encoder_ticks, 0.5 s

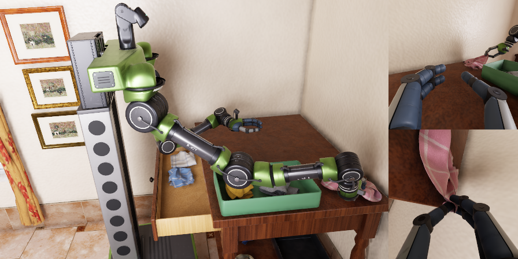R joints 23 51 53 18 -92 -55, 820 -393 844, 73 49 -48, 39 27 88, 0, tips 0 -6 146, 12 2 147, -12 5 147. L joints 10 4 109 86 -86 18, 612 104 891, 82 -57 2, -57 -82 -8, 30, tips 0 24 146, 12 -23 147, -12 -23 147. Torso joints 428. Base. Camera 115 -1173 1542, 12 89 -43, 99 -16 -5
2315,2631,2656,2252,998,1424,0,0,-6,146,12,2,147,-12,5,147,2163,2089,3287,3027,1071,2255,30,0,24,146,12,-23,147,-12,-23,147,428,0,0,2048

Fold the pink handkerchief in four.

2270,2556,2888,2285,898,1535,0,0,11,137,12,-11,140,-12,-9,140,2163,2089,3287,3027,1071,2255,30,0,24,146,12,-23,147,-12,-23,147,428,0,0,2048
